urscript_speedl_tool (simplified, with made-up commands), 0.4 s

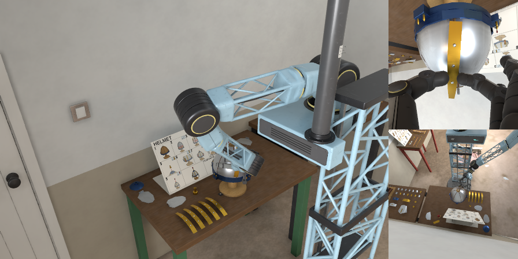R 158 949 1381, -11 50 86, -99 -13 -5, 12, tips 0 -19 158, 30 94 176, 0 16 160, -30 100 175. Base. Camera 1200, -3 49 87, 100 6 0

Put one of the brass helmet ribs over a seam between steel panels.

speedl(in_tool([0.010, -0.009, 0.008, 0.01, 0.01, 0.01]), a=5)
rq_move(255)
set_thumb([0.000, 0.000, 0.000])
set_index([0.000, 0.000, 0.000])
set_middle([0.000, 0.000, 0.000])
set_ring([0.000, 0.000, 0.000])
set_base([0.000, 0.000, 0.000])
